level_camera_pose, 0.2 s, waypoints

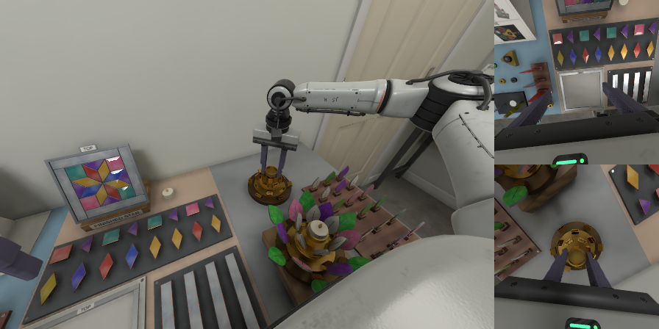R 85 396 417, 0 100 0, -94 0 34, 44. L -366 259 47, 0 100 0, 90 0 45, 128. Base. Camera 478, 0 66 75, 100 0 0
R521599354500600500406500534044 L409565262500600500590500545128 B500500500

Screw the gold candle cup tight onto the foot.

R521599354500600499430500572038 L408565262
